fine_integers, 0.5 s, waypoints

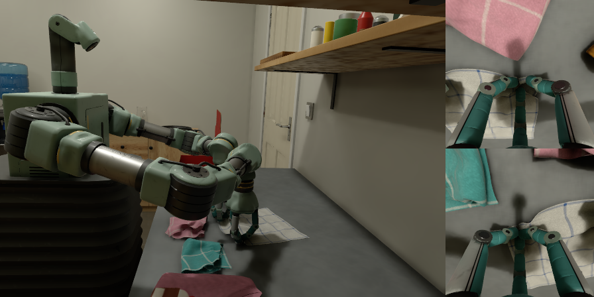R 529 -88 12, 0 0 -100, 54 84 0, 0, tips 0 -11 143, 6 3 141, -5 3 142. L 483 57 15, 0 0 -100, -74 67 0, 15, tips 0 21 146, 11 -6 147, -12 -5 147. Base. Camera 386 -898 443, 10 98 -20, 100 -9 4
52895,-8810,1174,8774,30124,61,0,0,-1062,14305,551,337,14107,-517,282,14170,48273,5708,1522,12794,-28674,-17,1499,0,2066,14633,1084,-567,14651,-1243,-547,14669,0,0,0

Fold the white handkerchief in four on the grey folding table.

52598,-8221,847,8786,30154,46,0,0,-53,13921,-459,-265,13578,583,-318,13470,48461,4928,1280,12756,-28666,-21,409,0,2053,14614,344,-133,14635,-453,-253,14659,-17,21,1
